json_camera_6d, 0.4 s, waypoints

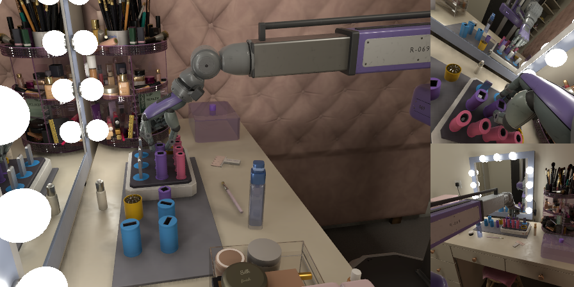R -136 5 843, -1 93 38, -100 -1 -2, 19, tips 14 29 122, 24 63 123, 6 64 123, -8 29 64, -17 31 56. Camera 447, 0 -92 -40
{"arm": {"position": [-0.136, 0.005, 0.843], "rotation": [0.011, 0.380, -0.925, -1.000, -0.008, -0.015], "gripper": 0.019, "thumb": [0.014, 0.029, 0.122], "index": [0.024, 0.063, 0.123], "middle": [0.006, 0.064, 0.123], "ring": [-0.008, 0.029, 0.064], "little": [-0.017, 0.031, 0.056]}}

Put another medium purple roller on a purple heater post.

{"arm": {"position": [-0.135, 0.006, 0.844], "rotation": [0.011, 0.380, -0.925, -1.000, -0.007, -0.015], "gripper": 0.020, "thumb": [0.015, 0.028, 0.122], "index": [0.024, 0.065, 0.123], "middle": [0.006, 0.065, 0.123], "ring": [-0.009, 0.029, 0.064], "little": [-0.017, 0.031, 0.055]}}
